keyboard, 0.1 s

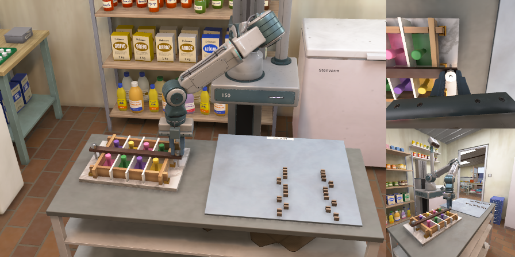R -81 925 1314, 0 100 -1, 100 0 -10, 22. Base. Camera 1009, -2 54 84, 100 3 0

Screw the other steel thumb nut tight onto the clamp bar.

> a1 z12
